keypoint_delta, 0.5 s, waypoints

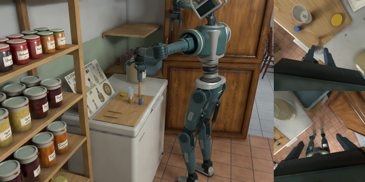R 329 374 2203, 0 100 0, 67 0 74, 110. L 22 667 1752, 1 100 -1, -26 1 97, 30. Base. Camera 817, 0 40 92, 100 0 0

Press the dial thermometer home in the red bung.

L500471500503500490497501510
